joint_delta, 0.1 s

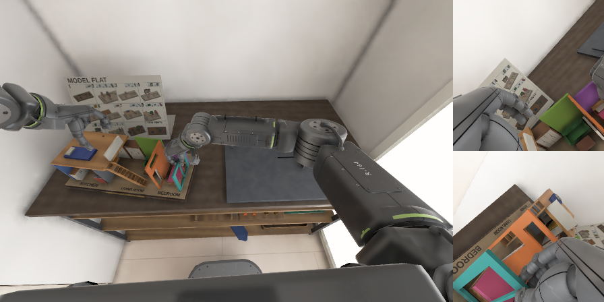R joints 73 9 -90 85 73 -46 -4, 473 151 147, 5 3 -100, 17 98 4, 1, tips 12 34 104, 20 47 105, 5 47 105, -8 36 47, -18 35 43. L joints 108 86 -95 129 78 -69 36, 441 312 328, 0 0 -100, -99 17 0, 60, tips 13 -3 105, 20 -75 105, 5 -75 105, -8 -33 56, -18 -33 50. Torso joints 761. Base. Camera 128 -2 644, 61 -4 -79, -6 -100 0

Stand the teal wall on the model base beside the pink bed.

R499500500499500500499503t500498500i500502500m500501500r500500500l500500500 L500500500500500500500501t500500500i500500500m500501500r500500500l500500501 B500500500
